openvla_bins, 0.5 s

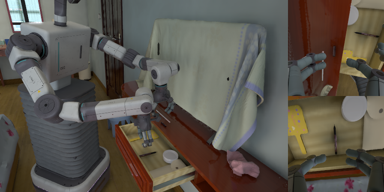R -3 221 914, -1 92 40, 36 38 -85, 44, tips 0 -31 130, 12 30 131, -12 30 131. L 98 97 994, 9 88 46, -87 29 -39, 45, tips 0 32 129, 12 -30 130, -12 -30 130. Camera 656, 2 -92 -40

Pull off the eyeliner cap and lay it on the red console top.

129 96 114 128 128 128 89 128 128 128 128 128 128 128 128 128 123 123 120 128 128 128 90 128 128 128 128 128 128 128 128 128
